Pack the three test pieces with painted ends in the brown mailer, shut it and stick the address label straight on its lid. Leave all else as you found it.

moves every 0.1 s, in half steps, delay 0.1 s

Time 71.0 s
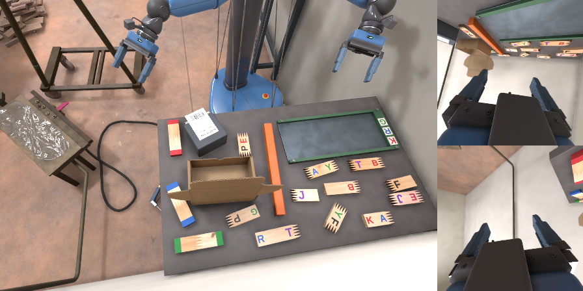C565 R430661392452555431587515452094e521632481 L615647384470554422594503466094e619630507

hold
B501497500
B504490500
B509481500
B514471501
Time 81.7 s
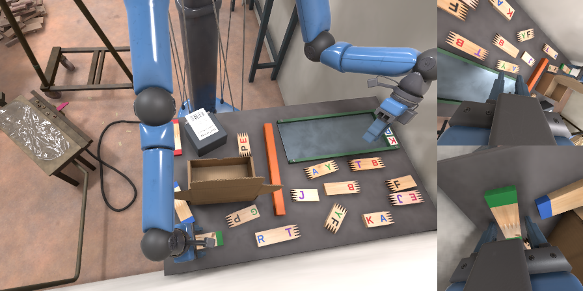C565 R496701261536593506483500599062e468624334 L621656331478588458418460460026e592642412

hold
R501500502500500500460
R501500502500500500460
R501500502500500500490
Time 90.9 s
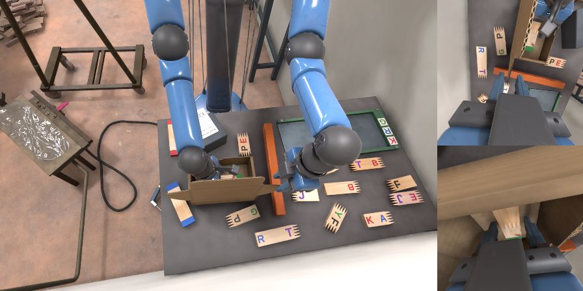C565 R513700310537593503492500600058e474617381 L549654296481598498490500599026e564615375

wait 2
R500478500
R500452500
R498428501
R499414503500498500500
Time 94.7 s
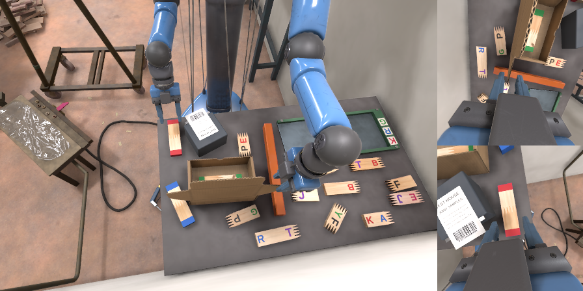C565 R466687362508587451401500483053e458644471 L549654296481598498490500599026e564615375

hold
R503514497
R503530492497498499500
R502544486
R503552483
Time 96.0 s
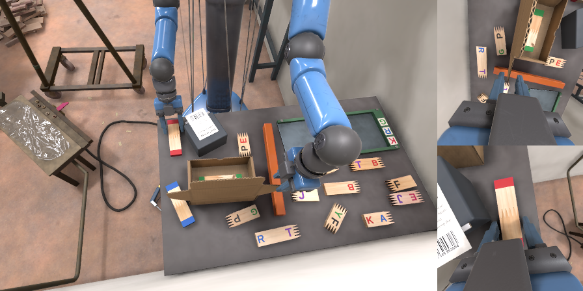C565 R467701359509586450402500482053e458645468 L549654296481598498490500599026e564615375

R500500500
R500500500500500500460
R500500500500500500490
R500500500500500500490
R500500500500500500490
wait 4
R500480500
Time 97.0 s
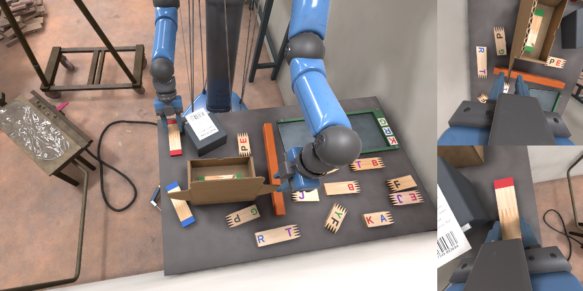C565 R467701359509586450402500482041e458645468 L549654296481598498490500599026e564615375

R500454500
R502428495501492502500
R505416487501484502500
R509432476501474502500
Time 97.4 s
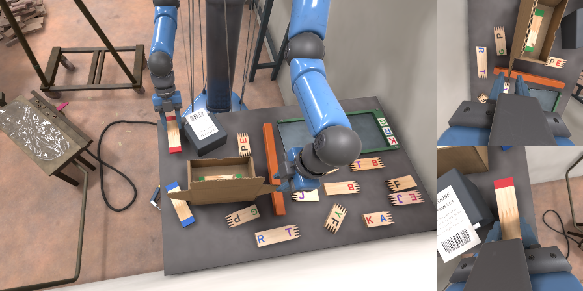C565 R467689358510587451402499478041e458645466 L549654296481598498490500599026e564615375

R512460468501466502500
R514474463501462502500
R516478462501462502500
R518480463501462502500
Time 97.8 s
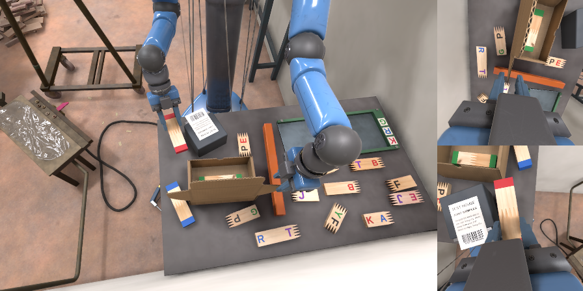C565 R470680351521587456411498454041e459647453 L549654296481598498490500599026e564615375

R521482464499462503500
R525484462499464503500
R528484461501464502500
R529486458500462500500
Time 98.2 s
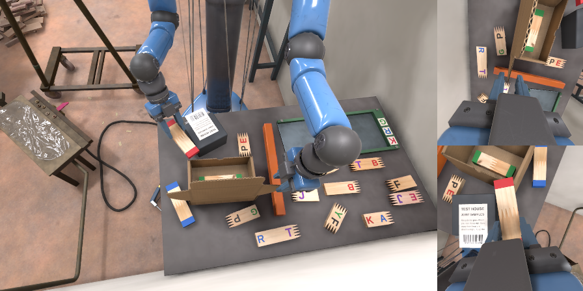C565 R475677343531588463428497431041e459647439 L549654296481598498490500599026e564615375

R531490457500462500500
R535494456500462500500
R538494454499462498500
R540496453499462498500
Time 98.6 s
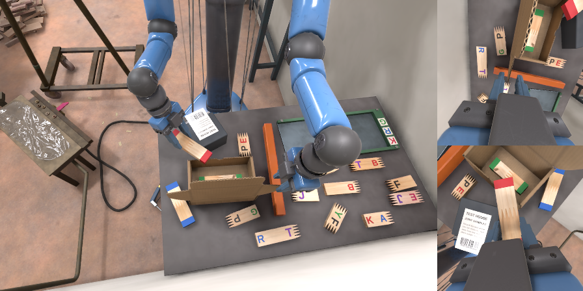C565 R482675333541588474451497413041e459644423 L549654296481598498490500599026e564615375

R542500452500464500500
R546502452502464499500
R549504449501464497500
R549506449501464497500
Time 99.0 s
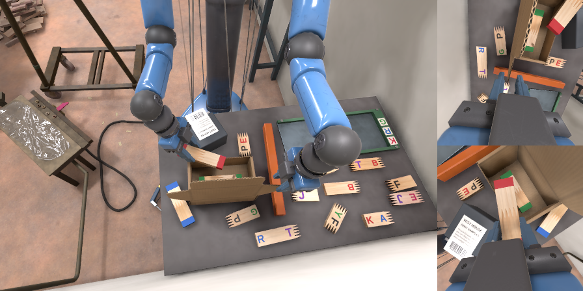C565 R492675322547587488478498402041e461638406 L549654296481598498490500599026e564615375

R548508452501466497500
R544508458501472497500
R535506466502478499500
R525504478500484500500
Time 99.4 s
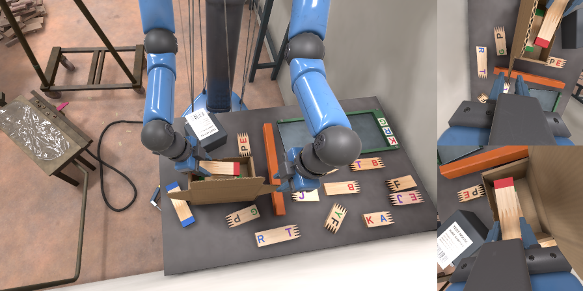C565 R503677312550587501502500400041e465627390 L549655296481598498490500599026e564615375

R514502487500490500500
R506500495
hold
hold
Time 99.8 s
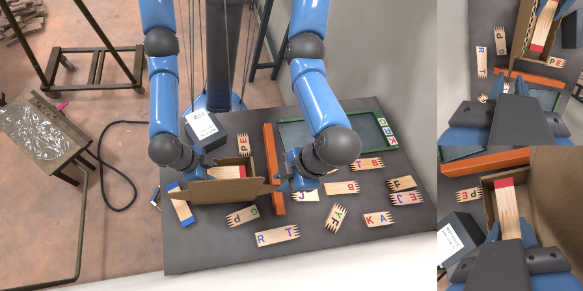C565 R506678309550587504509500400041e466624386 L549654296481598498490500599026e564615375

R498500501
R498504501
R500520500
R500540500
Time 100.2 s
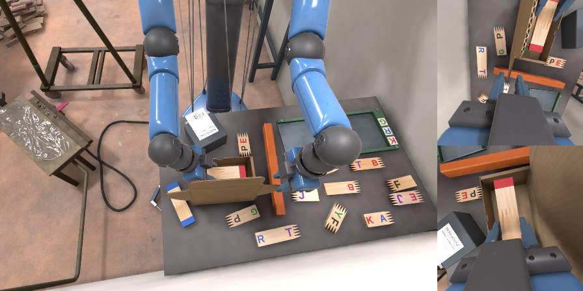C565 R505680310550587505508500400041e466624386 L549654296481598498490500599026e564615375

R497560499
R497572499
R498560501
R500540500498500501500
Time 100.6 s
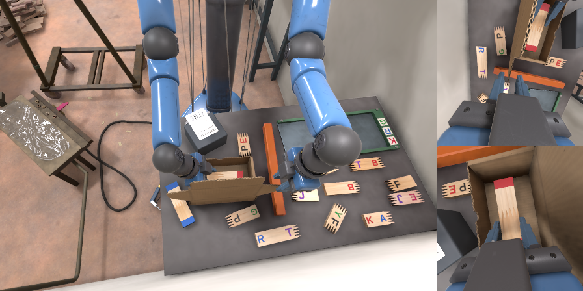C565 R505694310550586505509500400041e467621383 L549654296481598498490500599026e564615375

R500520500
R500506500500500500517
R500502500500500500500
hold
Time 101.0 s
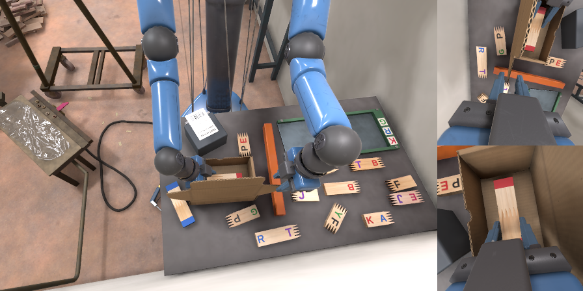C565 R505696309550587504509500400047e467620382 L549654296481598498490500599026e564615375

hold
hold
hold
R499498503
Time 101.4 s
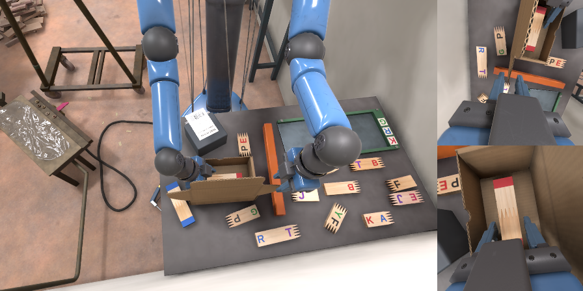C565 R505697309550587504509500400058e467620382 L549655296481598498490500599026e564615375

hold
hold
R500478500
R500454500
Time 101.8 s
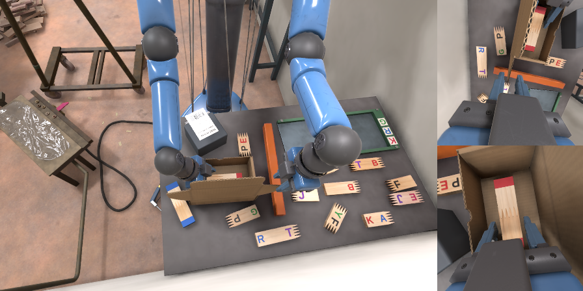C565 R505695309550587504509500400058e467621383 L549654296481598498490500599026e564615375

R500430500
R498418501500502500495
R489432501501508502500
R480460500504514505500
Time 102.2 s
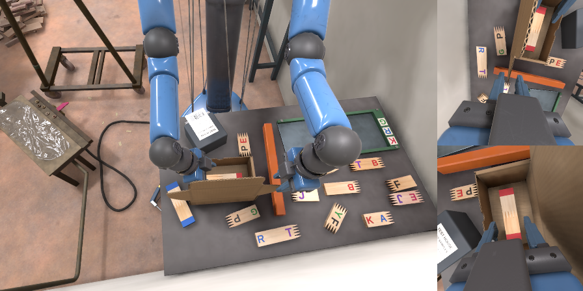C565 R504679309549587503506500400056e466625387 L549654296481598498490500599026e564615375

R468482497505522506500
R460496494505528506500
R454504495503532507500
R452502496503536507500
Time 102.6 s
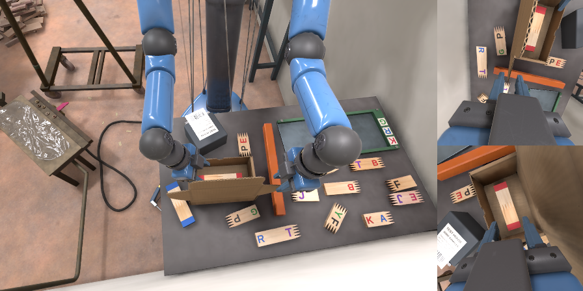C565 R496678308545589496486503401053e463628390 L549654296481598498490500599026e564615375

R452502496503538507500
R454504495503538507500
R454506495503538507500
R455506494502538505500
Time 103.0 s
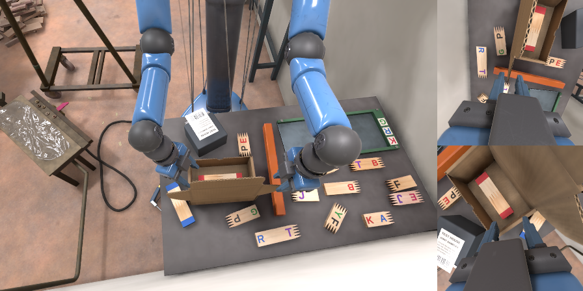C565 R485678307537592486457504410053e461631395 L549654296481598498490500599026e564615375

R459508492502536504500
R460510494500536504500
R464512492499538503500
R468516493499538503500
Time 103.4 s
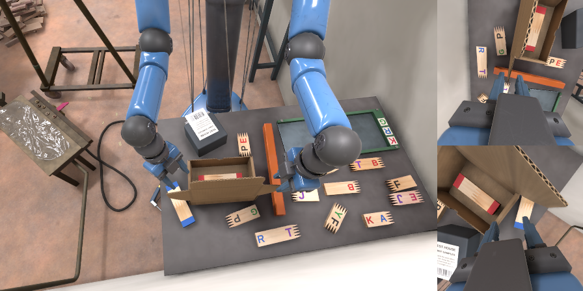C565 R477681305530593477433503425053e459633398 L549654296481598498490500599026e564615375

R471516489497536503500
R478520490496534502500
R487522491498530501500
R494520492499524503500
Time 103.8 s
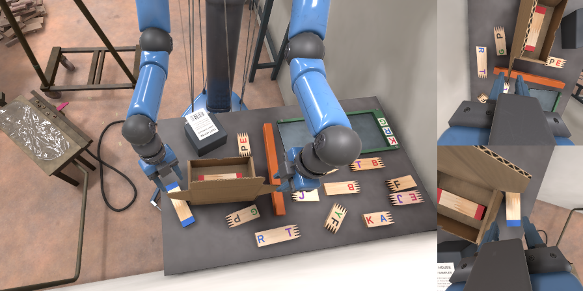C565 R472685303521593469416501445053e459635401 L549654296481598498490500599026e564615375

R499514492499516503500
R501512497498510501500
hold
R500500500
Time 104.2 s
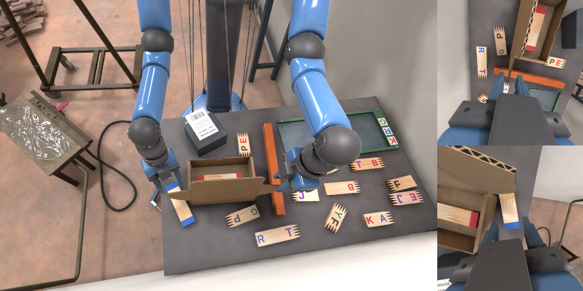C565 R472688302518593467412500452053e460635402 L549654296481598498490500599026e564615375

hold
R500500500
R500502500
R501514497
R504530494
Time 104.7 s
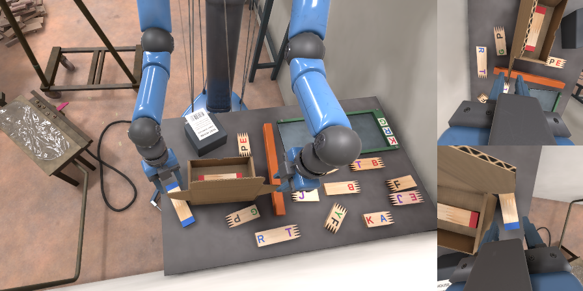C565 R472688302518593467412500452053e460635401 L549654296481598498490500599026e564615375

R507544490
R508552488500502500500
R505544491
R501530497
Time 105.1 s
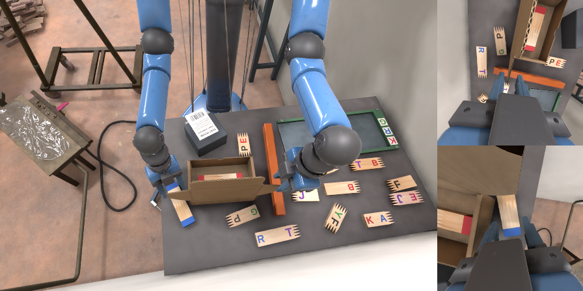C565 R473699300518593467412500453053e460633398 L549654296481598498490500599026e564615375

R500512500
hold
hold
R501500502500500500460
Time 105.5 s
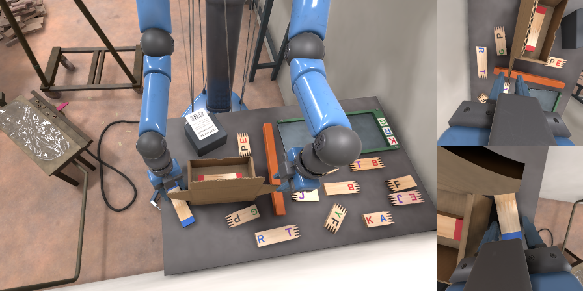C565 R473701299518593467412500453053e460633398 L549654296481598498490500599026e564615375

R500502500500500500460
R500502500500500500460
R500500500500500500460
R500498500500500500490
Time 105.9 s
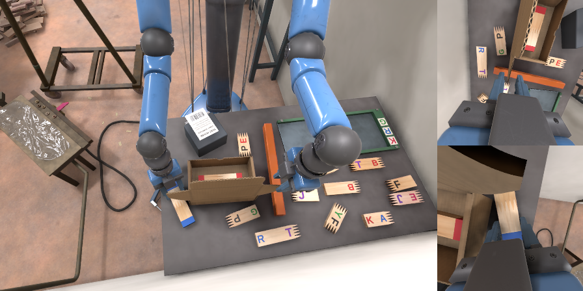C565 R473701299518593467412500453041e460633398 L549654296481598498490500599026e564615375

R500498500500500500490
R500498500500500500490
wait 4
R500478500
R498456501
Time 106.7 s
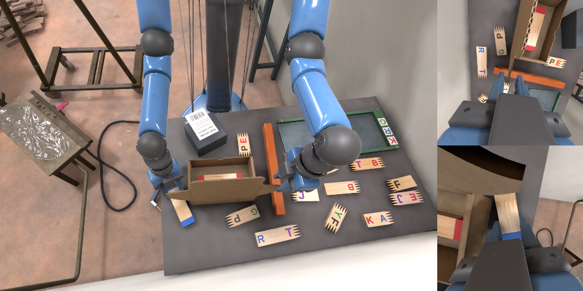C565 R473700299518593467412500453041e460633398 L549654296481598498490500599026e564615375

R495442502501498502500
R488440503501496502500
R475458503502494504500
R460484505501490506500
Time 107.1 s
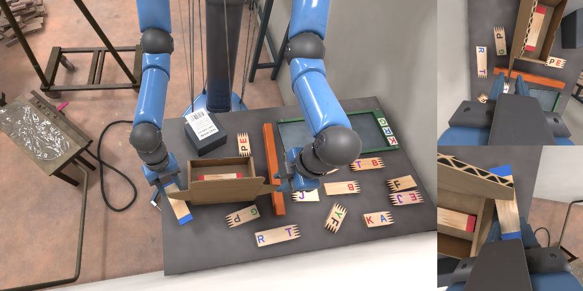C565 R470688300517593468413499451041e459633399 L549654296481598498490500599026e564615375

R438504508500484509500
R419514515499478512500
R422510522498474510500
R437502526497472508500
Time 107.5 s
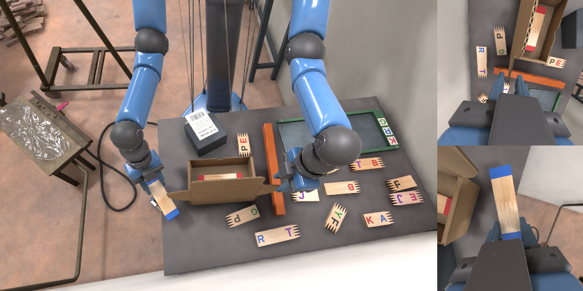C565 R455690302515594470422492438041e454634400 L549655296481598498490500599026e564615375

R463490530497474503500
R489478534497476499500
R517464543498476495500
R543450551497476488500
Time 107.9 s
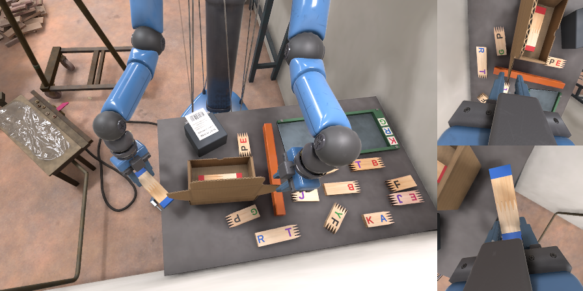C565 R451685310521593471436491424041e452637406 L549654296481598498490500599026e564615375

R565442552499476483500
R581440549501478482500
R592448537502474486500
R598458526503468488500
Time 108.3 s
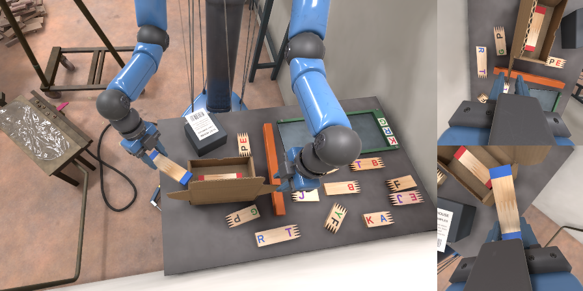C565 R467673321536590476450497413041e455640412 L549654296481598498490500599026e564615375

R596474507505464491500
R589490492505464496500
R581504481504462500500
R571514472502462505500
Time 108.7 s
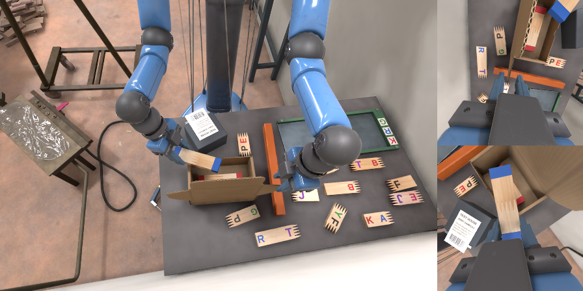C565 R487671320544589490476501403041e460636404 L549654296481598498490500599026e564615375

R561520466501466508500
R553524463499468507500
R542522468499472507500
R531520473498480505500
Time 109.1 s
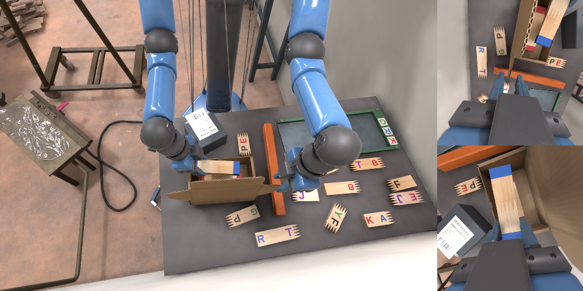C565 R499676312540592501501501400041e466628391 L549654296481598498490500599026e564615375

R521514479497486503500
R512508488497490503500
R504502494
hold
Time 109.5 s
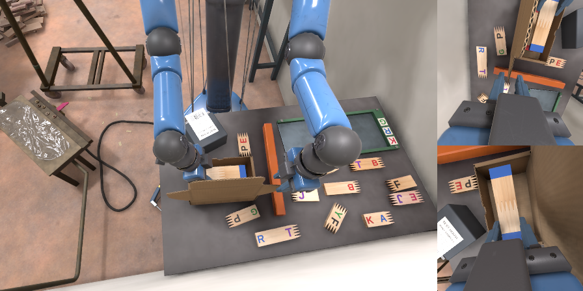C565 R502678309537593503509500400041e468624386 L549654296481598498490500599026e564615375

hold
R501514502
R500532500
R500550500
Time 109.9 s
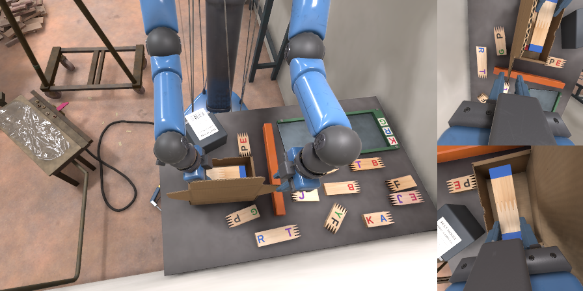C565 R502682309537593503509500400041e468624386 L549654296481598498490500599026e564615375

R498558501
R498548501
R498530501500500500500
R500514500
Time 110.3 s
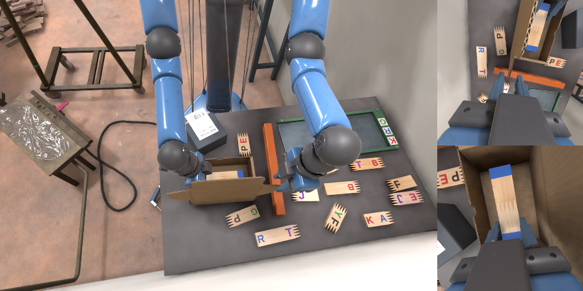C565 R502692309537593504509500400041e468622385 L549654296481598498490500599026e564615375

R500504500500500500517
hold
R500500500
hold
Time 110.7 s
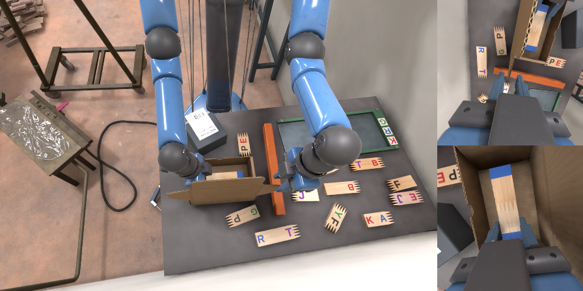C565 R502693309537593504509500400049e468622384 L549654296481598498490500599026e564615375

hold
hold
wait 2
R501482502
R501462502
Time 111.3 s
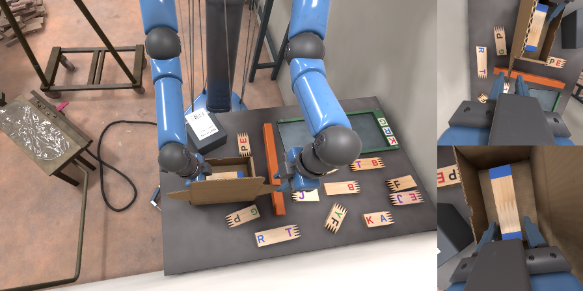C565 R502692309537593504509500400058e468622385 L549654296481598498490500599026e564615375

R498438501
R493418499500500500468
R472414497500502504500
R451420494497504508500
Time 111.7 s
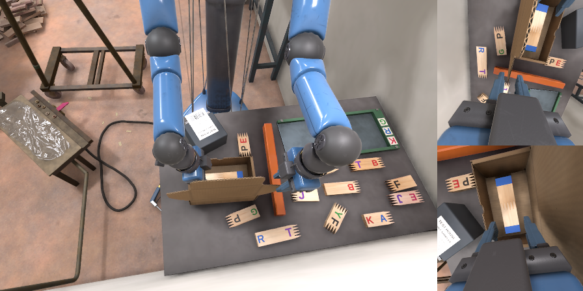C565 R499676309536593503508500400058e467624386 L549654296481598498490500599026e564615375

R438426489496504511500
R433430482499504512500
R434434471500504513500
R441440461500502513500
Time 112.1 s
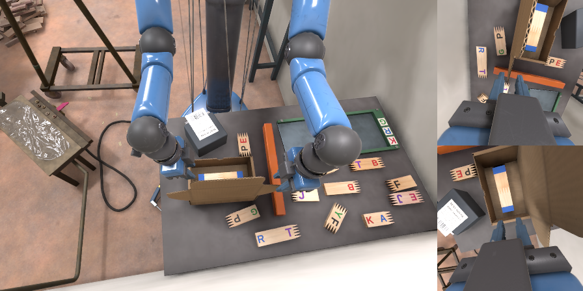C565 R485660304528596500505498400026e463621383 L549654296481598498490500599026e564615375

R454454453501498511500
R467468447501496511500
R480482447501496508500
R492494453502496505500
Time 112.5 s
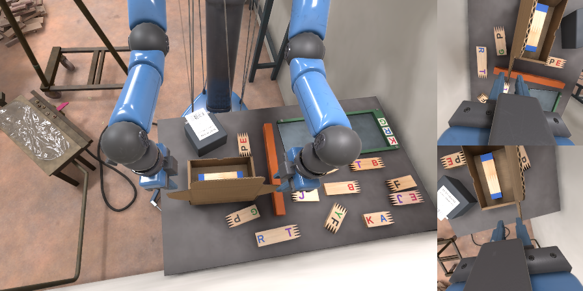C565 R477653293521598501507499400026e462608372 L549654296481598498490500599026e564615375

R497506470
R501510488
R501508497
R502502499
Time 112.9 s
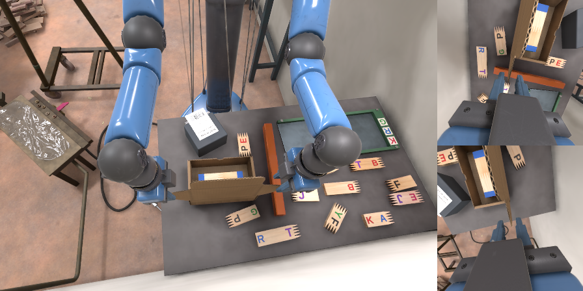C565 R477654289519598502508500400026e462602368 L549655296481598498490500599026e564615375

hold
hold
R501510502498500501500 L500510500498500501500
R503524503 L499522498
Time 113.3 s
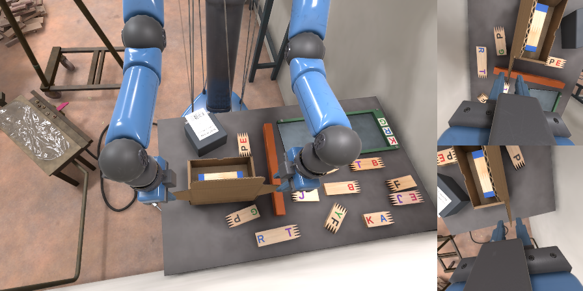C565 R477655289519598501508499400026e463603368 L549655296481598497490501599026e564615375

R508536503498498501500 L496536500498502501500
R509542500 L493542499
R507538501 L494540501
R504528500500500500480 L496528500499500498480
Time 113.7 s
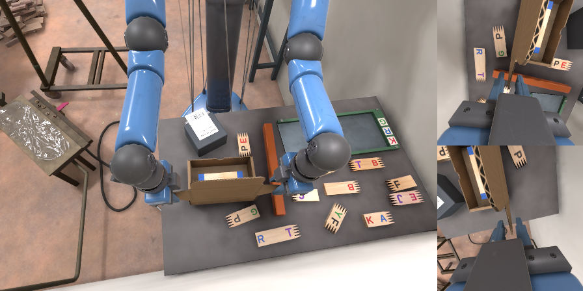C565 R479664289519598501509499400026e463604369 L548664295481598497491501600026e563617376

R503516501 L496516500
hold
R501500502
hold
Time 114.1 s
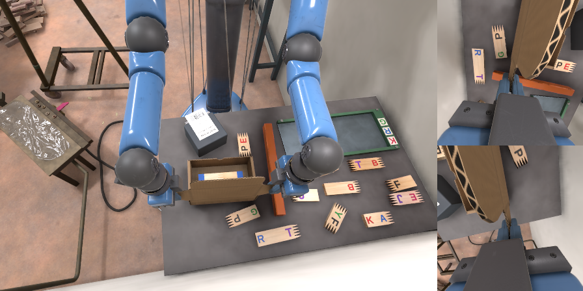C565 R479666289519598501509499400007e464603369 L548666295481598497491501600007e563617377

hold
R500500500500500500497
L500498500500500500497
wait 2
R500500504500510500500 L500500504501488502500
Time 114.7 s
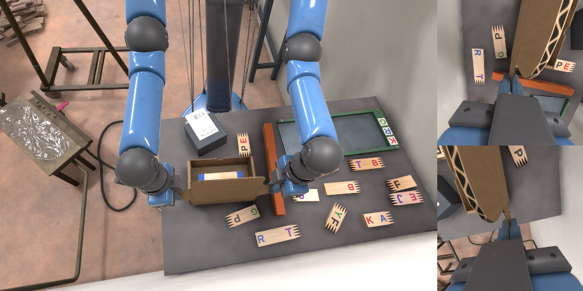C565 R479666289519598501509499400007e464603369 L548666295481598497491501600007e563617377

R501500508500522500500 L500500509499478503500
R501500513500530500500 L499500512498470501500
R502500514500536500500 L497500512500464500500
R502500514500538500500 L495500513501462502500
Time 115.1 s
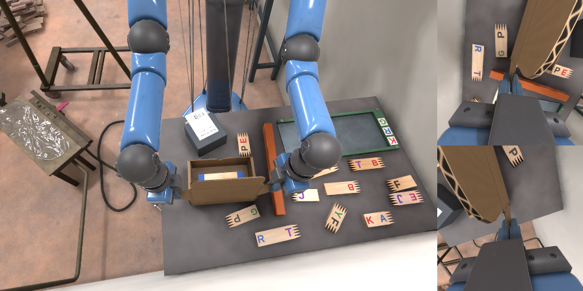C565 R479666291519598497491499400007e464610373 L547666297482598493473502596007e563621381

R504500514500538500500 L495500513501462502500
R504500514500538500500 L495500513500462500500
R506500513500538500500 L494500511500462500500
R506500513500538500500 L492500512500462500500
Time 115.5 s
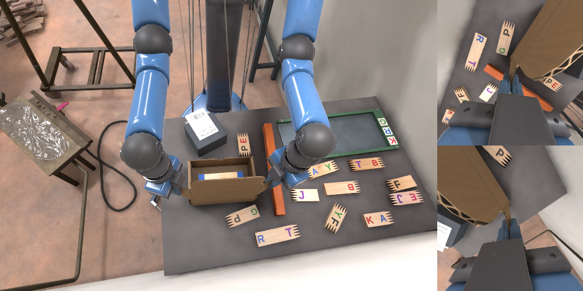C565 R480666294518598492463499407007e464617379 L546666300484598488447502585007e562625385

R506500513500538500500 L492500510500462500500
R508500512502538499500 L490500511501464502500
R509500511502538499500 L489500509501464502500
R509500511500538500500 L489500509500462500500
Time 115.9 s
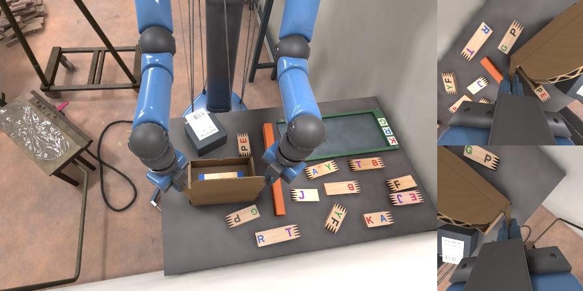C565 R482666296515598487438499422007e465621383 L544666302487598484425501566007e560628389

R509500511500538500500 L488500508500462500500
R510500508500538500500 L488500508500464500500
R510500508500538500500 L488500508501464502500
R512500508502536499500 L487500506501462502500
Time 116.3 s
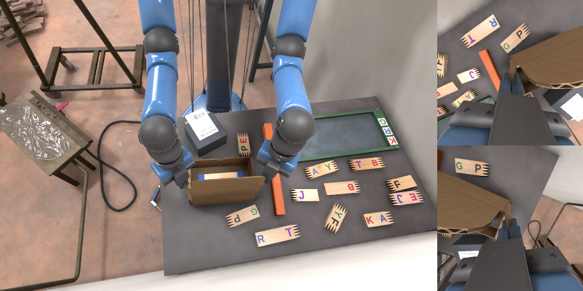C565 R484666298511598483418499443007e467624387 L542666303492598481409501542007e558630391

R512500508502536499500 L486500504500462500500
R513500505500538500500 L486500504500464500500
R513500505500538500500 L486500504501464502500
R513500505499536498500 L486500502501462502500
